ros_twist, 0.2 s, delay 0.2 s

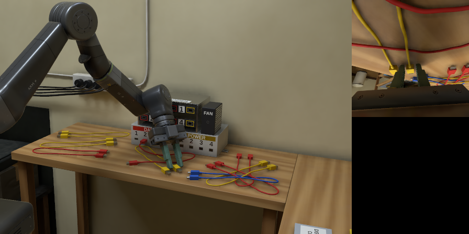R 428 -455 16, -45 -37 -82, 64 -76 -1, 25. Camera -706 -683 494, 94 19 -27, 20 -98 2

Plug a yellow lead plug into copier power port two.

twist: {linear: {x: 0.015, y: -0.002, z: 0.108}, angular: {x: 0.01, y: 0.02, z: 0.29}}
gripper: {position: 0.000}
